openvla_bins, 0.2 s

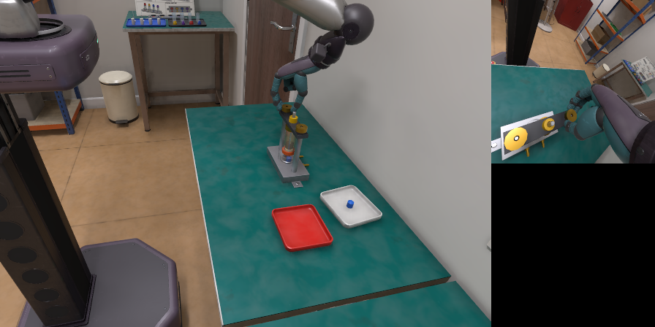R 104 -144 772, -4 80 59, -84 -34 41, 19, tips 15 29 124, 24 63 125, 6 63 125, -10 42 57, -21 41 51. Base. Camera 485, 5 -81 -59

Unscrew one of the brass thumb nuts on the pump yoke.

128 128 128 132 60 78 12 128 128 128 128 128 128 128 128 128 128 128 128 128 129 128 128 128 128
